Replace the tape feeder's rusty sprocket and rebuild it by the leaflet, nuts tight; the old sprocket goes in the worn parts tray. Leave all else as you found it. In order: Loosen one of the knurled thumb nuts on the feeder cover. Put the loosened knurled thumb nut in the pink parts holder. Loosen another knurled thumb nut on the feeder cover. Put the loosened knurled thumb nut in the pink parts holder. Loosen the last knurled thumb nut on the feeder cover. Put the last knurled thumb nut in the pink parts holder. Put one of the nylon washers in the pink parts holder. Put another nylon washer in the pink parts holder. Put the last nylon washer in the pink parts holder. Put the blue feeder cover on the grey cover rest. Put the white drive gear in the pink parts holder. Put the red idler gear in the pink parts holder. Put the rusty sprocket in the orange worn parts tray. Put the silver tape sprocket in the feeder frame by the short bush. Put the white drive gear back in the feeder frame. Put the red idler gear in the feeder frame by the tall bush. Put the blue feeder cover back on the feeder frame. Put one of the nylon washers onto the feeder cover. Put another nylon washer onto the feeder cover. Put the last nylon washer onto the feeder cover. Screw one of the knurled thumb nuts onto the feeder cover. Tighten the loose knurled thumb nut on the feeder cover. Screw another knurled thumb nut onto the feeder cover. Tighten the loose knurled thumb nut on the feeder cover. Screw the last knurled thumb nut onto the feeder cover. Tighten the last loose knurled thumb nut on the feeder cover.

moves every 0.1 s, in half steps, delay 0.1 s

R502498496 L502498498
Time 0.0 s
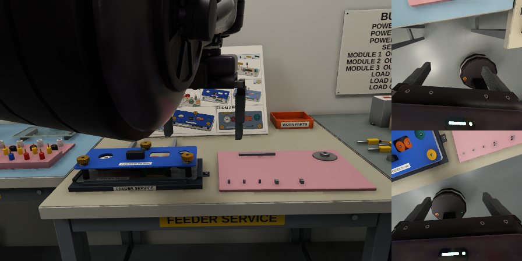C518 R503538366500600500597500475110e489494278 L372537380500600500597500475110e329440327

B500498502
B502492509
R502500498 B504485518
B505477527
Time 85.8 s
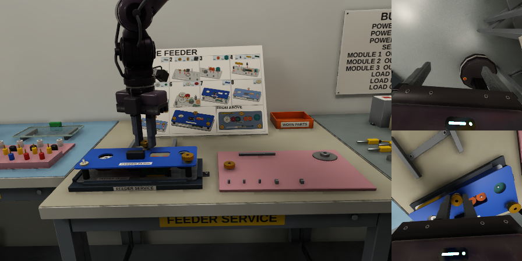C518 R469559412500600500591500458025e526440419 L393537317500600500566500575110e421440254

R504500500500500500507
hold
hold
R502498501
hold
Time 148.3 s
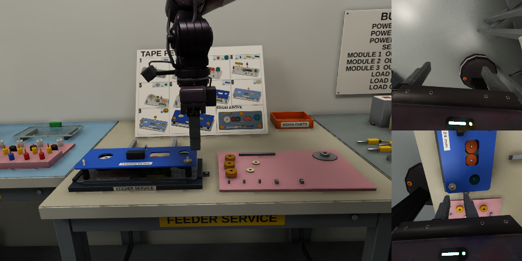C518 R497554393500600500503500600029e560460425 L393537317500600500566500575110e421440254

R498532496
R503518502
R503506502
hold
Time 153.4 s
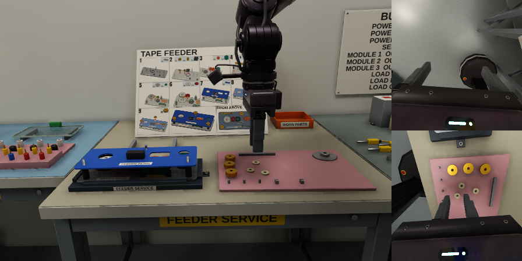C518 R529555395500600500503500600029e591451425 L394537317500600500566500575110e421440254

R378484507
R376494506
R377498504
R380498503
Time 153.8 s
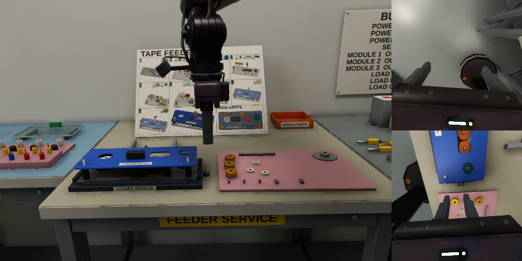C518 R502552397500600500503500600029e569457426 L393538317500600500566500575110e421440255

R380498503e387508477
R384502506e389502471
R395516506
R418532503
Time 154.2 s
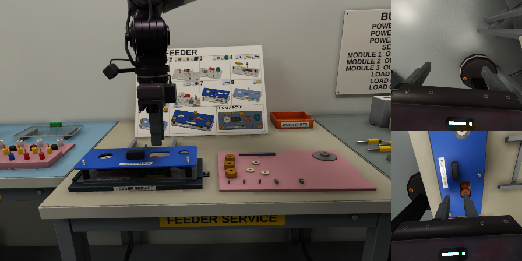C518 R476552398500600500503500600029e545459422 L393537317500600500566500575110e421440254

R454536502
R489534503
R505522503
hold
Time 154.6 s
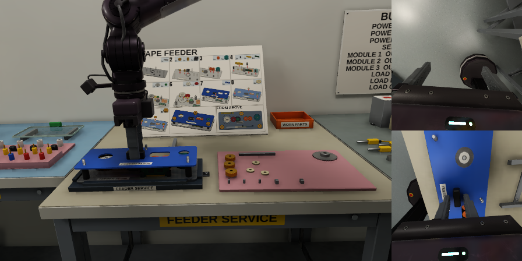C518 R467560399500600500503500600029e534462415 L393538317500600500566500575110e421440254

hold
hold
R503500499500500500472
hold
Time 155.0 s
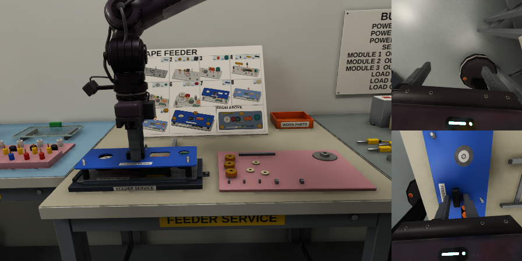C518 R467560399500600500503500600029e534463415 L393537317500600500566500575110e421440254

hold
hold
hold
R503498499
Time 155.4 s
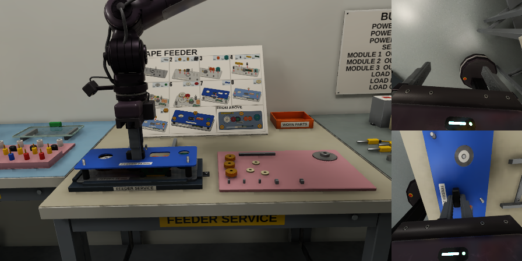C518 R467561399500600500503500600014e534463415 L393537317500600500566500575110e421440254

hold
R503490499
R503480499
R503474499
R503472502
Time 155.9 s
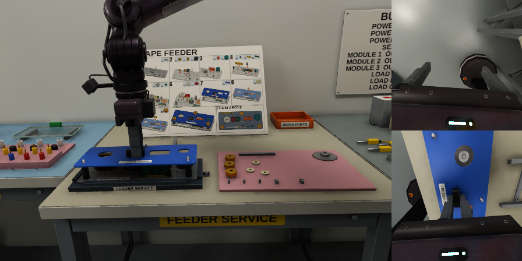C518 R467559399500600500503500600013e534462415 L393537317500600500566500575110e421440254

R503464521
R503460544
R505472579
R506488605
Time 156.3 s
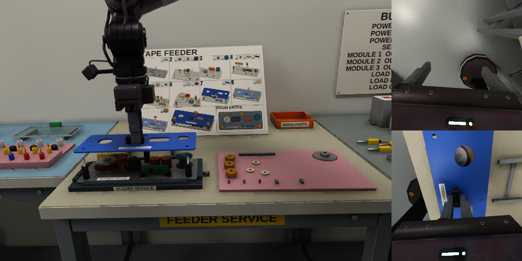C518 R467552403500600500503500600013e536459418 L393537317500600500566500575110e421440254

R506496616
R506502616
R505528597
R506560570
